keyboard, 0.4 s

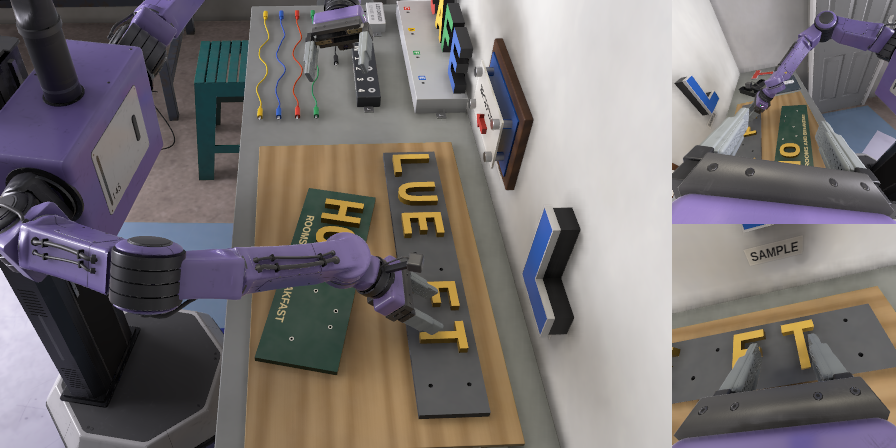R 175 982 702, 75 66 1, 2 0 -100, 66. L 6 719 1054, -7 31 -95, -94 31 17, 94. Camera 1063, 1 73 68, 100 -1 0

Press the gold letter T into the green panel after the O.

R> d13 f7 s13 q1
